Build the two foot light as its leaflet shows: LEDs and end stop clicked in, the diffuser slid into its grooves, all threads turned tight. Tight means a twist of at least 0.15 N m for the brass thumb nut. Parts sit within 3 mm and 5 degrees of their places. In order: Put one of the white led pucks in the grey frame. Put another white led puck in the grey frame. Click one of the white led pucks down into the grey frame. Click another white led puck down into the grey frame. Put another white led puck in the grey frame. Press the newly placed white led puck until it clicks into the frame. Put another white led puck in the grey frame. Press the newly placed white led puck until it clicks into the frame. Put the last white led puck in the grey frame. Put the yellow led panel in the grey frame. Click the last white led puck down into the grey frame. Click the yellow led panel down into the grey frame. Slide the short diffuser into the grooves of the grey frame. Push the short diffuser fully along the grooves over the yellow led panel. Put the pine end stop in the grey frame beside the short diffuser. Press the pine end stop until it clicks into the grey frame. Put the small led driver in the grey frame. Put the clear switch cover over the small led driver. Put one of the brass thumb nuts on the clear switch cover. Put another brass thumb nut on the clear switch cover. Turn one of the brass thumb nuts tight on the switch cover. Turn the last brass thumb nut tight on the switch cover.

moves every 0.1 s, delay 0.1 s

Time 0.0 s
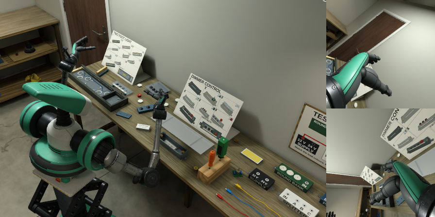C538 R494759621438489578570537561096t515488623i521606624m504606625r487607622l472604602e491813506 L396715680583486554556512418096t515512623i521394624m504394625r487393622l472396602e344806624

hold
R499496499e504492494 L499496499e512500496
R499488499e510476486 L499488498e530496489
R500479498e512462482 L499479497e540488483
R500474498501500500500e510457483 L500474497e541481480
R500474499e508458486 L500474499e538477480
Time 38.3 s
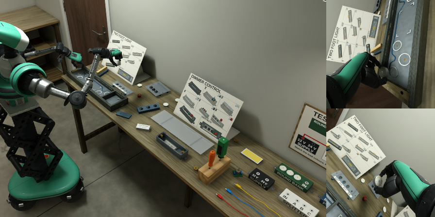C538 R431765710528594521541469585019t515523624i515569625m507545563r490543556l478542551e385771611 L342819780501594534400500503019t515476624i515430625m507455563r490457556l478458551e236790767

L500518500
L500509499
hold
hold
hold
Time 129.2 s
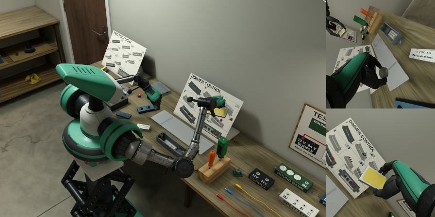C538 R580765587528594520544469584050t515514624i524579625m506580625r490542556l478542551e532776492 L495804643526594523434500575019t515478624i515431625m506455563r490457556l478458551e392780653

B492550501
B491552501
B491554502
B491556502
Rt503522496i500490499m499490498r500501499 B491557501
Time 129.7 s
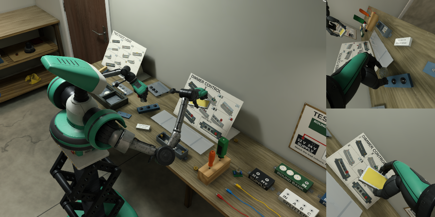C538 R558765606528594520543469585050t515514624i524579625m506580625r490542556l478542551e511776510 L473804661526594523434500575019t515478624i515431625m506455563r490457556l478458551e370780671

B490559501
B490560502
B490560502
B490560501
B490561501
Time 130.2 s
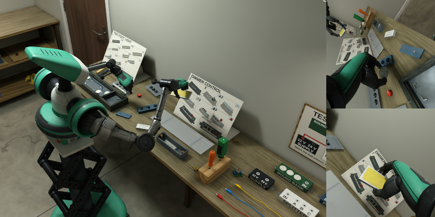C538 R532765627528594520543469585050t516514624i524580625m506580625r490543556l478542551e486776531 L447804682526594523433500575019t515478624i515431625m506455563r490457556l478458551e344780691

B490562502
Rt501521496 B490562502
B490561501
B490561501
B490560502
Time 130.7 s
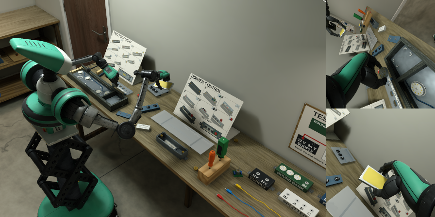C538 R506765649528594520542469585050t516514624i524580625m506580625r490543556l478542551e460776553 L421804703526594523433500574019t515478624i515431625m506455563r490457556l478458551e318780712

B490559502
B491558501
B491557501
Rt500521496 B491556501
B491554502
